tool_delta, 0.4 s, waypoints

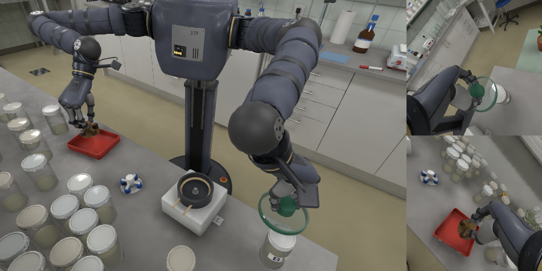R -345 441 585, 0 100 0, -27 0 -96, 13, tips 16 32 124, 23 59 125, 6 60 125, -10 43 56, -22 42 51. L 184 378 265, 0 100 0, -95 0 -32, 30, tips 15 -24 124, 24 -69 125, 6 -69 125, -10 -43 55, -22 -42 51. Base. Camera 535, 3 63 78, 100 -5 0

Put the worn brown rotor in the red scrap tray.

R500500516500500500487t502521492i498488496m499490495r500499500l500500500 L500500500500500500486t505457480i497525491m500521491r500500500l501501501 B500500500
